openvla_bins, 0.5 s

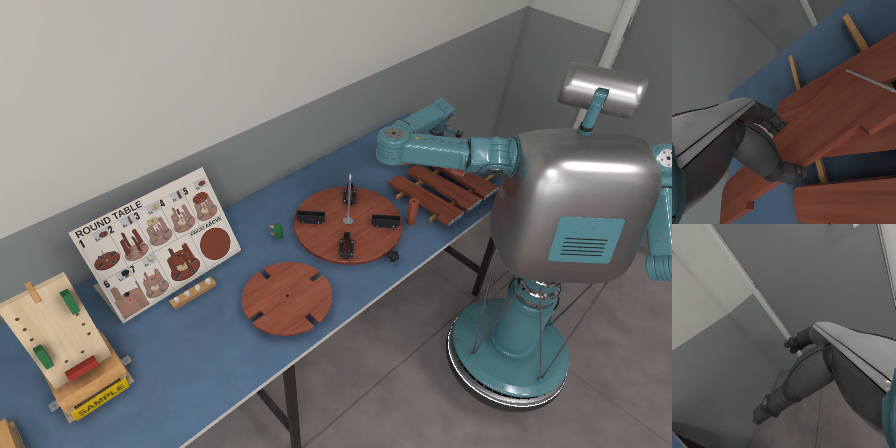R 1093 -132 1774, -67 -32 67, 72 -45 52, 96, tips 15 -12 123, 21 106 124, 4 106 125. L 352 -253 1840, -26 83 50, -33 41 -85, 60, tips 15 -9 125, 21 -84 125, 4 -84 125. Base. Camera 1216, 2 -72 -70

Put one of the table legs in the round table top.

128 128 128 128 128 128 255 128 128 128 128 128 128 128 128 128 42 138 88 104 57 125 120 128 128 128 128 128 128 128 128 128 128 128 128
